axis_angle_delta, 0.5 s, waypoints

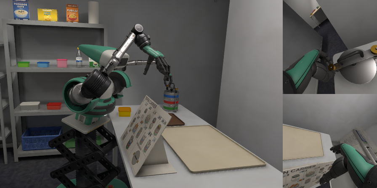R 493 -137 1171, 0 0 -100, 100 0 0, 96, tips 15 -12 123, 21 106 124, 4 106 125, -13 107 122, -28 104 102. L 286 768 962, 0 0 -100, -56 -83 0, 20, tips 17 -29 124, 24 -64 125, 7 -64 125, -10 -40 64, -21 -39 57. Base. Camera 867 -1206 1312, -38 90 -21, 92 39 3

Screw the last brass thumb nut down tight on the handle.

right position: 0.2 0.0 -0.1; rotation: -0.67 -0.74 0.06 0.1
left position: 0.0 0.2 0.2; rotation: 0.00 0.00 -1.00 53.1; gripper: 2.0; thumb: 0.0 0.1 0.0; index: 0.0 -0.1 0.0; middle: 0.0 -0.1 0.0; ring: 0.0 0.0 0.0; little: 0.1 0.0 -0.1
base: 0.0 0.0 0.0
